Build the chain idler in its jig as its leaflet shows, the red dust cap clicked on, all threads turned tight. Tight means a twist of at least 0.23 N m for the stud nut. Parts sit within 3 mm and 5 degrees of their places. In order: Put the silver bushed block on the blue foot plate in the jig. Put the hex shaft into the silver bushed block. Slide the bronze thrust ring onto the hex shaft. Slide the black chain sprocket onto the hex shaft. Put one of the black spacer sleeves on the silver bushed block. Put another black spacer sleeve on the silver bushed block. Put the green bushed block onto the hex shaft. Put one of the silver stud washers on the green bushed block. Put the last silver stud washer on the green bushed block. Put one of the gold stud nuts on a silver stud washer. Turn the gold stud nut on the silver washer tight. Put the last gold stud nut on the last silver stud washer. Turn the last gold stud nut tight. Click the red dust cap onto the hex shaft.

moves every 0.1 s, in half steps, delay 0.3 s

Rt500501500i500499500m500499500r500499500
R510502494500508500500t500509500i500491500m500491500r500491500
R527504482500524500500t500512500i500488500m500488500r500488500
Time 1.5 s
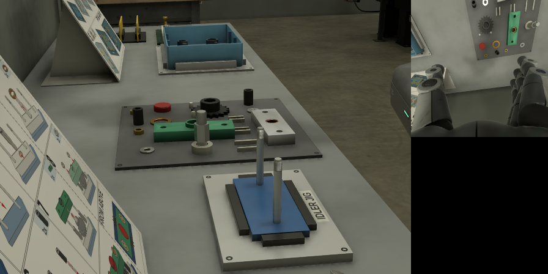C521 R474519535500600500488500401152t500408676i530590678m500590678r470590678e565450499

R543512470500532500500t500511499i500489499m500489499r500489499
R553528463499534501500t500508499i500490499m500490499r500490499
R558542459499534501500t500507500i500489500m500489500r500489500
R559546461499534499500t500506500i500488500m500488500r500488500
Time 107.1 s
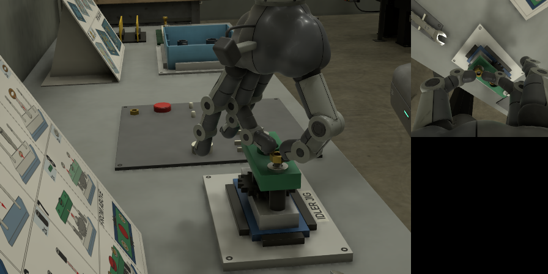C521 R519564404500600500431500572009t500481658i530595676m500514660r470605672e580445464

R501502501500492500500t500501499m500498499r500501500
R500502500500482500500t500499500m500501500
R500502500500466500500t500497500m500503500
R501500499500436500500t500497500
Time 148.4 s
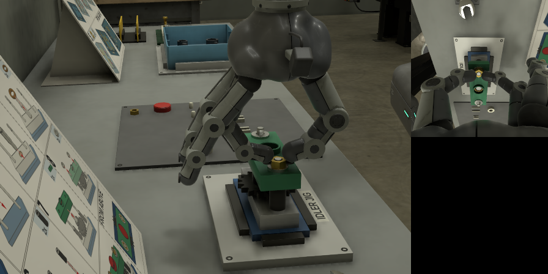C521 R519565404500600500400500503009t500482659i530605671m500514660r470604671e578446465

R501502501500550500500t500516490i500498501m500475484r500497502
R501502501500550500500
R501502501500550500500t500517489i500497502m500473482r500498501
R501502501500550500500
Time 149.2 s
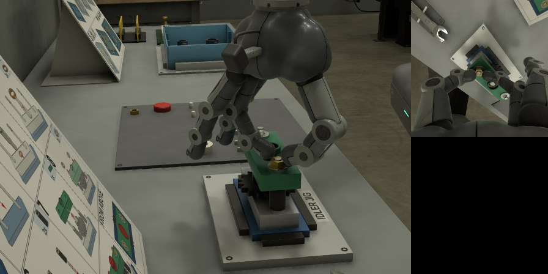C521 R519565404500600500428500569011t500481659i530600674m500515661r470600674e580445463

Ri500497501m500470478r500498501
Rt500515490i500498501m500476484
Rt500505497i500501500m500491495r500500501
Rt500499500m500501500r500501499
Rt500498500m500502500
R499498501t500496500m500504500
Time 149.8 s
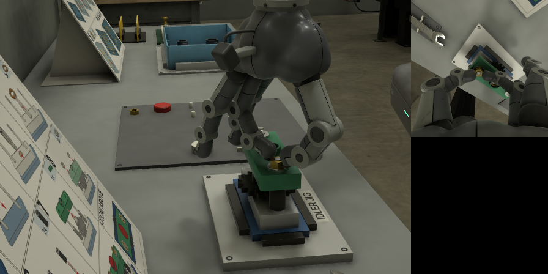C521 R519565404500600500431500573011t500481659i530597675m500515661r470597675e580445463

R497486505t500495500m500505500r500501500
R492474515t500495500i500512492m500507500r500514493
R480478544500502500500t500497499i500515491m500504499r500519489
R466488573t500499499i500516490r500519488
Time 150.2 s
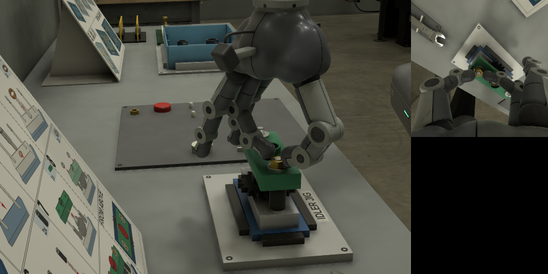C521 R519564405500600500431500573017t500478659i530599675m500518661r470598674e581445464

R457498590i500515489r500514490
R455504597500502500500i500511491r500509493
R455508599
R453508598500504500500r500503497
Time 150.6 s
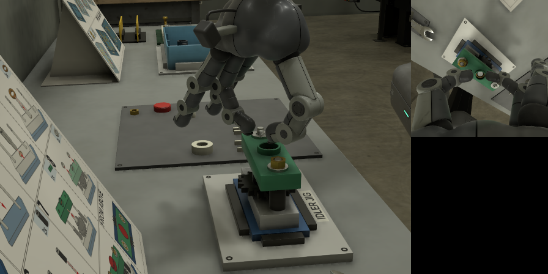C521 R512561419500600500432500573023t500475658i530617664m500522660r470620662e583444469

R453510598i500502498
R453514598503502500500
R455514597503502500500r500503497
R455514597500504500500
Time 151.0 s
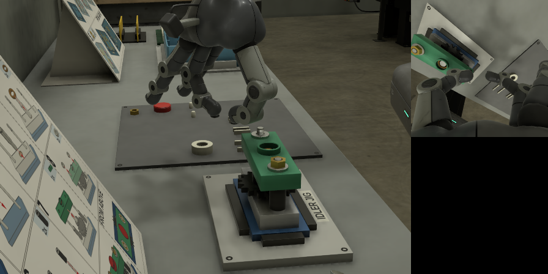C521 R502563440500600499434501575024t500475658i530624658m500522660r470623659e581443474

R453514598r500504496
R453516598501502501500
R455516597501504501500
R455516597r500503497
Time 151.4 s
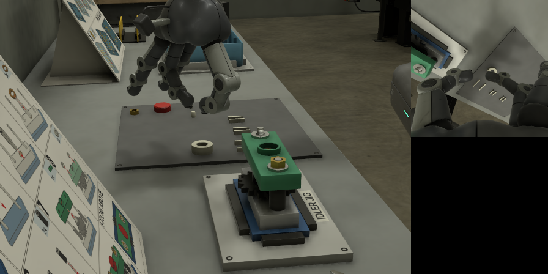C521 R492566462500600499435501576024t500475658i530625657m500522660r470622660e574445477

R455518597
R455518597501502501500
R455518597501504501500
R455520597501504501500r500503497
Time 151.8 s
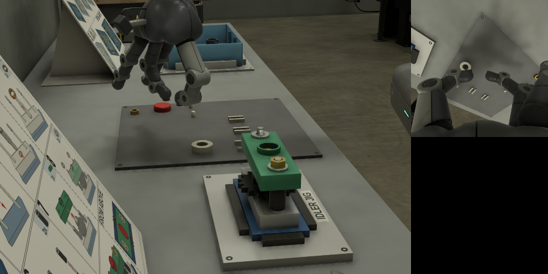C521 R482570483500600499436501577024t500475658i530625657m500522660r470621660e565449481

R455522597
R456522595501504501500
R456524592r500503497
R458526588501502501500
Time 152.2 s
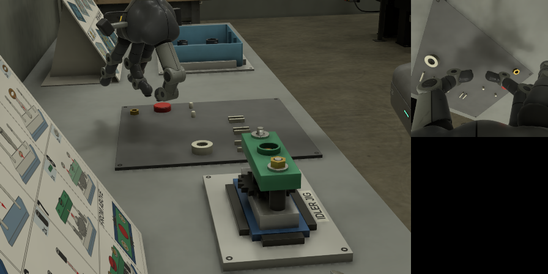C521 R472575505500600500438501578024t500475658i530625657m500522660r470620661e554455488

R466526573500502500500
R476524551r500503497
R489514526501502501500
Rr500503497
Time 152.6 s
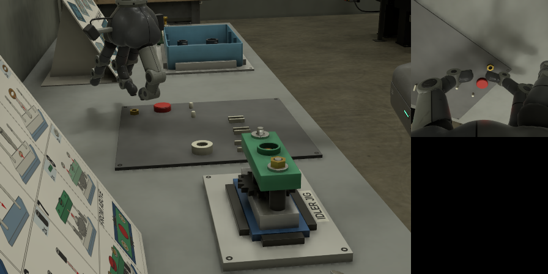C521 R463580524501600499440501580024t500475658i530625657m500522660r470619662e544463496

Rr500503497
hold
R500504500
R497516500
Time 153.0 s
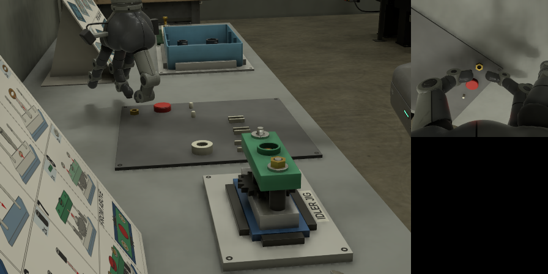C521 R461582527501600500440501580024t500475658i530625657m500522660r470617664e542465497

R497530500r500506495
R499532499
R500524500
R501514499r500505496
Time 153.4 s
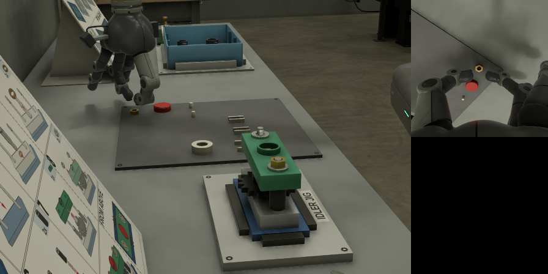C521 R461586527501600500440500580024t500475658i530625657m500522660r470616665e541467497

Rr500505496
R500500500r500505496
Rr500504496
Rt500504500m500496500
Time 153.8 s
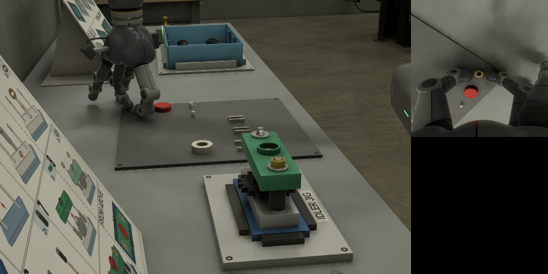C521 R461589527501600500440500580024t500475658i530625657m500522660r470621661e539468498

Rt500505500m500495500
Rm500495500
Rt500504500m500495500
Rt500503500m500495500
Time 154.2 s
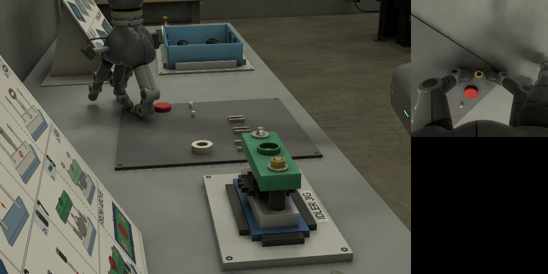C521 R461589527500600500440500580018t500478658i530625657m500520660r470624657e539468498

Rt500503500m500495500
Rt500499499m500498499
Rt500501498i500496503m500496497r500497503
R500500500i500494505r500493506
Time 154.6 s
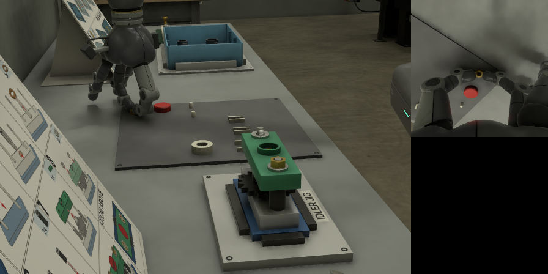C521 R461589527500600500440500580011t500481658i530625657m500515661r470624657e539468498

R500492500t500503499i500493506m500495498r500493506
R501482499500496500500t500503499i500494505m500496499r500492506
R506472489500486500500i500493505r500492506
R516466475500476500500t500504498i500492506m500495498r500492506
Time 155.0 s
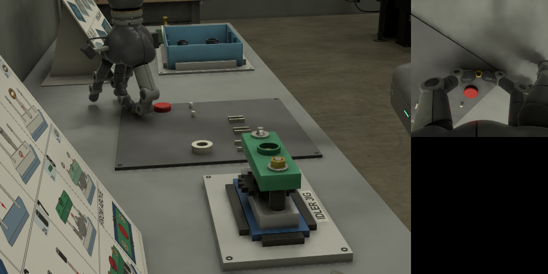C521 R461588527500600500440500580010t500481657i530619661m500514659r470619662e540468498

R528462451500468500500t500505498i500492505m500493497r500492505
R541462429500464500500i500492505r500492505
R547464418500464500500i500492505r500492505
R549466414500464500500i500492505m500492496r500492505
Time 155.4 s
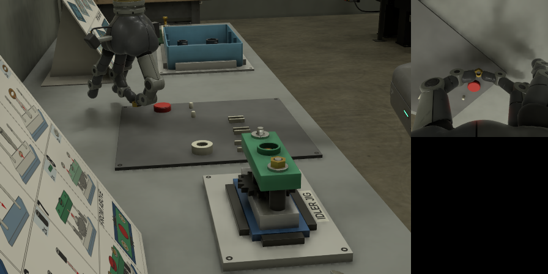C521 R464581521500600500428500569009t500481658i530611668m500514660r470610668e546462495

R552468414499462499500t500505497i500492504
R552470411500462497500i500493504
R552472411500464497500i500494503
R552472411499464499500
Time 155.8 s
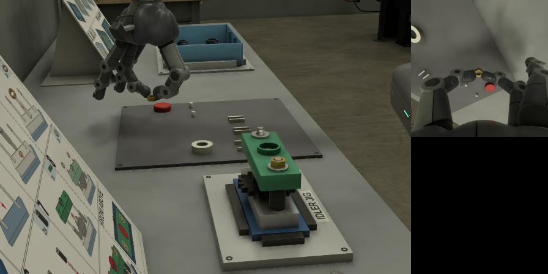C521 R475574502499600500411499546009t500481658i530601673m500514660r470601674e559452489

R552474411499464499500
R552474411500464497500
R553476410500464497500
R553476410499464499500
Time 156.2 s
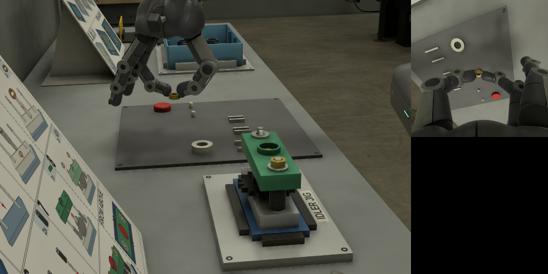C521 R487568483499600500402499519009t500481658i530595676m500514660r470599675e571446484

R553478410499462499500
R551480409499462499500
R551480409499464499500
R552480411499464499500
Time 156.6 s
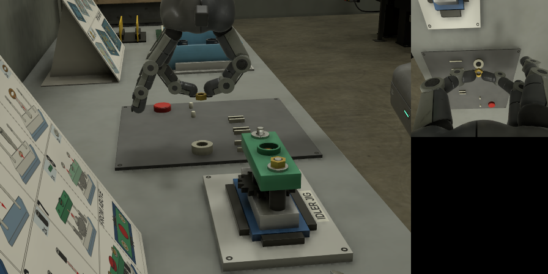C521 R499562463499600500400499490009t500481658i530595676m500514660r470599675e582443481

R553484412499464499500
R550490415499464499500
R540498430500464500500
R530504449500466500500
